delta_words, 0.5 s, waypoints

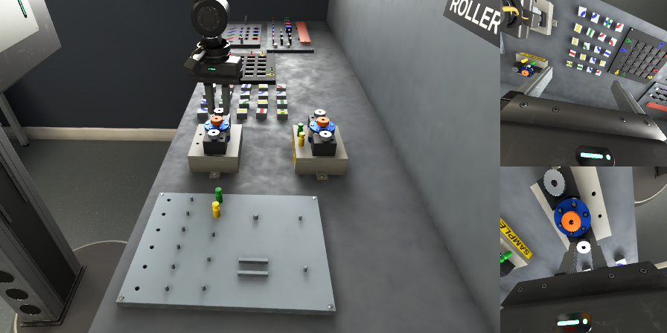R -80 361 686, 0 100 0, -98 0 20, 24. L -13 117 875, 0 100 0, -3 0 100, 110. Base. Camera 449, -1 62 79, 100 2 0

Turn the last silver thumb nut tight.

R left 1 up 1 cw 53 close 24 L right 0 B500500500
